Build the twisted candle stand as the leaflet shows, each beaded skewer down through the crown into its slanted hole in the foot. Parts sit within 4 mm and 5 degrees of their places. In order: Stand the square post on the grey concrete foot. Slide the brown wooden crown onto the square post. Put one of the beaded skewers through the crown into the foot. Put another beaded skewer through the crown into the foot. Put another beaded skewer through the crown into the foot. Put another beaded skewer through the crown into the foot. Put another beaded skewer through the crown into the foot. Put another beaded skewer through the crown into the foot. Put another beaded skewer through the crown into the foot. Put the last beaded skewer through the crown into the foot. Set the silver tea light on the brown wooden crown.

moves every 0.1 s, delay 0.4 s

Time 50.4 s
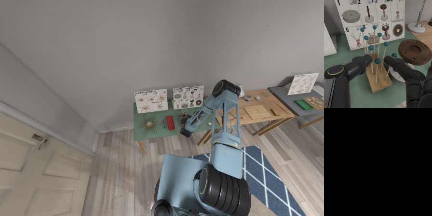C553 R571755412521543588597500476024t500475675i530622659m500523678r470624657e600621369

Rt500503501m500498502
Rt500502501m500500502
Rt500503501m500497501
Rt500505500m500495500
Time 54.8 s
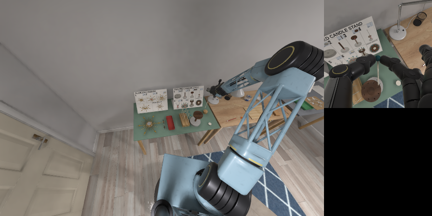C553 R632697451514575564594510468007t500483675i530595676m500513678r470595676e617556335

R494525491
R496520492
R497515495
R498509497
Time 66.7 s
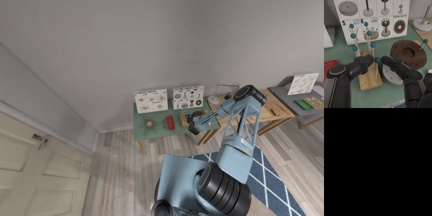C553 R582756415511552585599500487014t500479676i530625657m500517678r470620661e628618355

Rt500512494i500493506m500480490r500498502
Rt500513494i500492507m500480490r500494505
Ri500492506m500480491r500492506
Ri500492506r500492506
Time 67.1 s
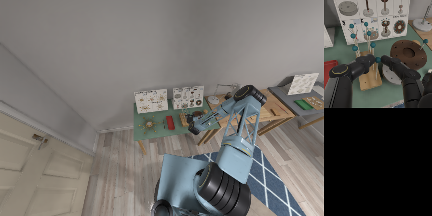C553 R582756415511552585599500487010t500482676i530625657m500515679r470620661e628618355

Ri500492506r500494504
Ri500492505r500494504
hold
R501498500r500495503
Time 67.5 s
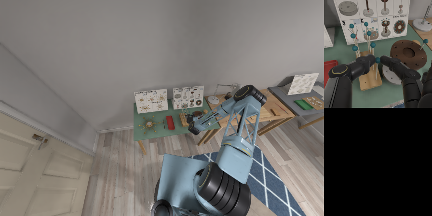C553 R582756415511552585599500487008t500483675i530617664m500514678r470615665e628618355

R501493500i500494503
R501483500i500493504r500496502
R501472500
R501462501i500495502r500496502
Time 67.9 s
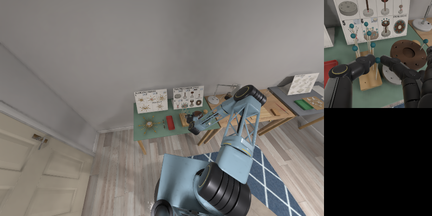C553 R582756415511552585599500487008t500483675i530606671m500514678r470607671e628618355

R500455500e498449489
R501450500i500497501r500496502e496443486
R501447500e496439482
R502448504499500500500e493439480
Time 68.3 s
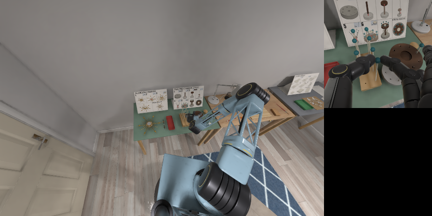C553 R582749415511552585599500487008t500483675i530600674m500514678r470603673e629612354

R506453509498500500500i500498501r500498501e489441479
R511463520495501499500
R518476530492502498500
R524485541489504497500
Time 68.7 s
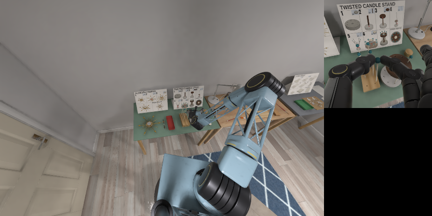C553 R582726415511552585599500487008t500483675i530596676m500514678r470599675e627585347

R529492547487504496500
R529495549486505496500
R529496549486505496500
R526495545487504497500
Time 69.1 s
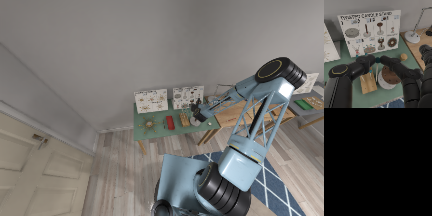C553 R586713422513557581599497486008t500483675i530595676m500514678r470598676e623571343

R523497538489504497500
R520499532490504497500
R517503526492503497500
R514506521494502498500
